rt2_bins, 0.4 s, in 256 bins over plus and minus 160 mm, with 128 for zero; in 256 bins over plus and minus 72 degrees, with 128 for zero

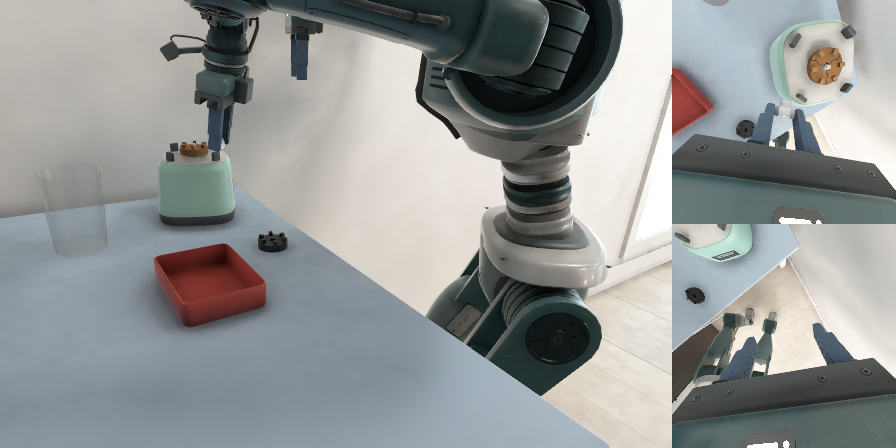R 417 -195 266, 0 0 -100, 40 -92 0, 77. L 490 39 164, 19 -14 -97, 2 -99 15, 27. Base. Camera 142 780 330, 17 -91 -37, -98 -20 4

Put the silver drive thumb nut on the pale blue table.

0 128 128 128 128 128 128 76 127 143 120 118 144 148 255 128 128 128
